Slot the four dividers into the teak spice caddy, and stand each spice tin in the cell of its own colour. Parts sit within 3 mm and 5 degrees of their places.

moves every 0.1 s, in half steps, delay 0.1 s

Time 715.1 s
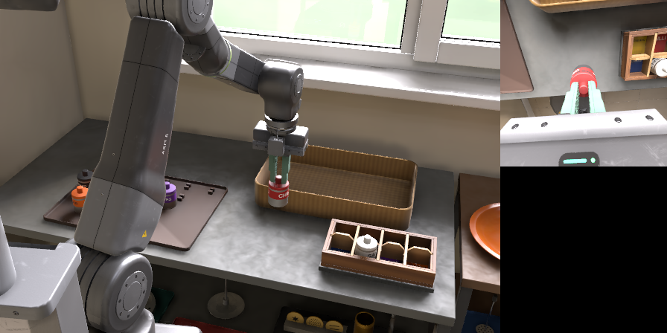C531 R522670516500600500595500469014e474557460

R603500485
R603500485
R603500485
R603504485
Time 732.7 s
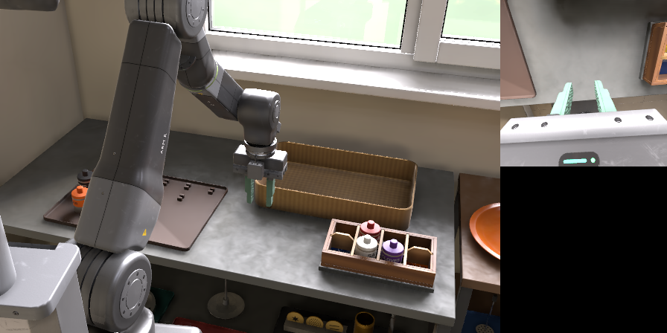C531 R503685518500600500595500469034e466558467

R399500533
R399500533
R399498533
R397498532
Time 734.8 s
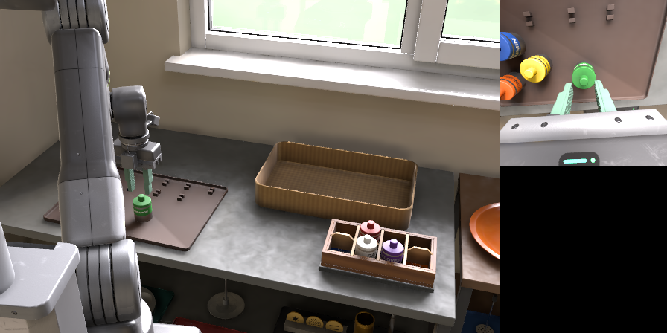C531 R433694542500600500595500470034e429567480

hold
R501510499
R501522501
R500526500
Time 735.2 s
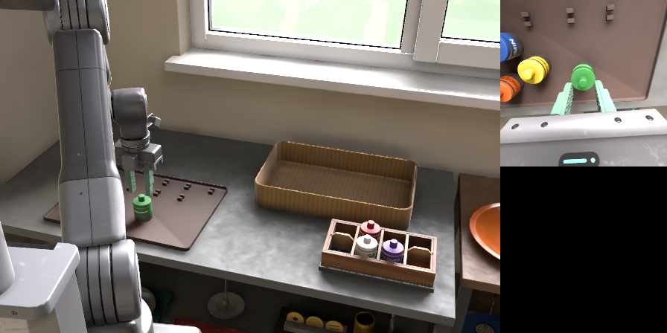C531 R433696543500600500595500470034e429567481

R501522499
R500512497
hold
hold
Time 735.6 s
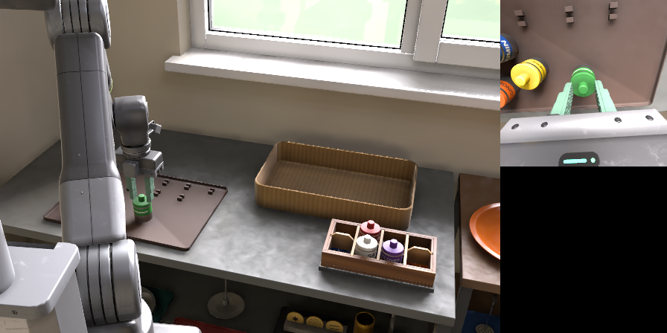C531 R433700543500600500595500470034e428570483

R501500499500500500466
R501500499
hold
hold
hold
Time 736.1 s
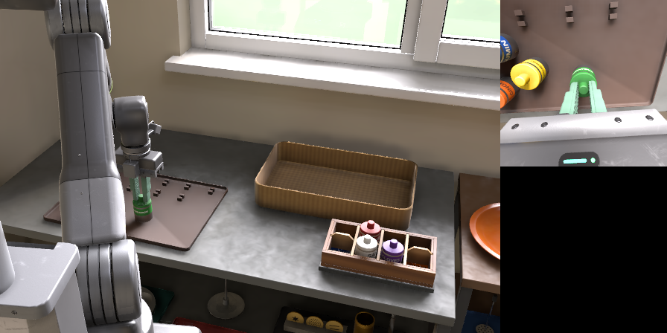C531 R433700543500600500595500470015e428570483

hold
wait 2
R501478499
R501456499
R500428497
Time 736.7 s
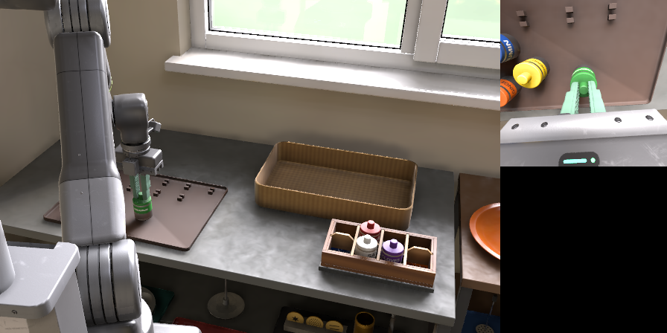C531 R433697543500600500595500470014e428569483

R503410497
R521404492
R545412488
R573436481
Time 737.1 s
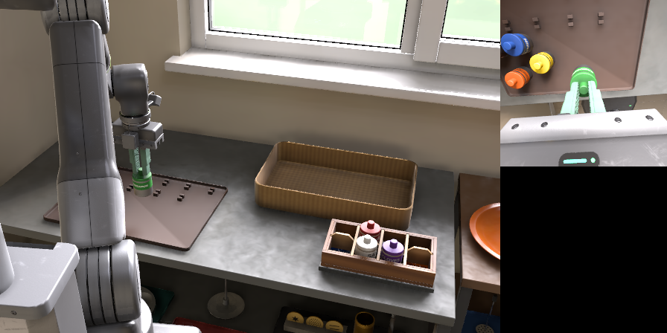C531 R436678542500600500595500470014e431560473

R594462477
R605480474
R607490472
R607496472
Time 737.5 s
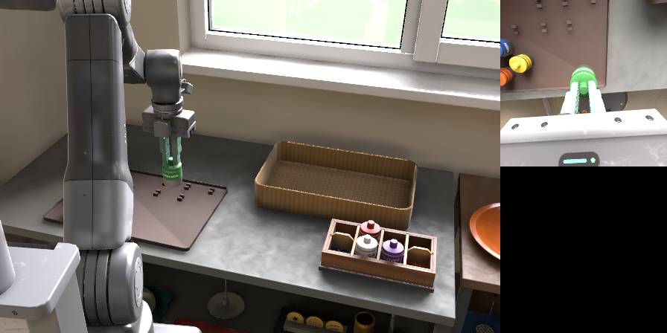C531 R460670536500600500595500470014e443554465

R607498472
R607500472
R607500472
R607498472
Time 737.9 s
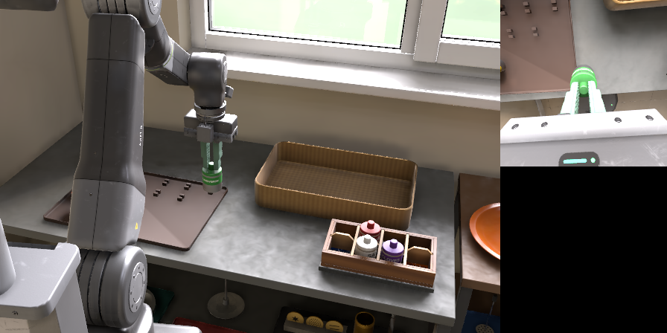C531 R481670531500600500595500470014e451554464

R607498472
R605498471
R604498472
R605498474
